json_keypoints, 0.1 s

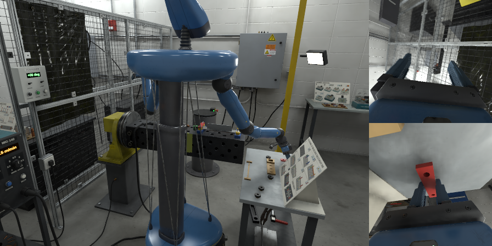R 545 -592 30, 12 -44 -89, 96 27 0, 28. L 346 676 551, 46 78 -42, -86 50 0, 94. Base. Camera -1107 -709 791, 81 50 -31, 53 -85 1
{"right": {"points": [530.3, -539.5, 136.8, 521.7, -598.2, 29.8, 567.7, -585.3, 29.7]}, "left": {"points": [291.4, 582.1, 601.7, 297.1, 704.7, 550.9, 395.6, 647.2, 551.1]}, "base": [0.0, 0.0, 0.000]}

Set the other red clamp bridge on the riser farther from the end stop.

{"right": {"points": [536.9, -530.9, 176.8, 543.2, -585.2, 69.5, 562.3, -579.2, 69.4]}, "left": {"points": [290.9, 582.6, 601.5, 296.7, 705.2, 550.6, 395.1, 647.7, 550.9]}, "base": [0.0, 0.1, 0.000]}
